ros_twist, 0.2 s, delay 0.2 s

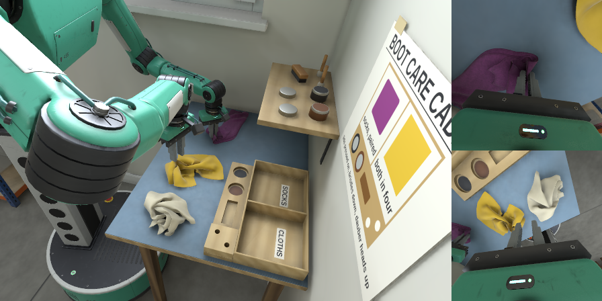R 409 -135 195, 0 -1 -100, -50 -86 1, 22. L 493 195 20, 3 2 -100, -90 -43 -3, 7. Base. Camera 547 -704 731, 1 75 -66, 100 5 7

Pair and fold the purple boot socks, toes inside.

right_twist: {linear: {x: 0.000, y: 0.000, z: 0.000}, angular: {x: 0.00, y: 0.00, z: 0.00}}
right_gripper: {position: 0.022}
left_twist: {linear: {x: -0.043, y: -0.049, z: 0.019}, angular: {x: 0.01, y: -0.02, z: 0.01}}
left_gripper: {position: 0.006}
cmd_vel: {linear: {x: 0.000, y: 0.000}, angular: {z: 0.00}}
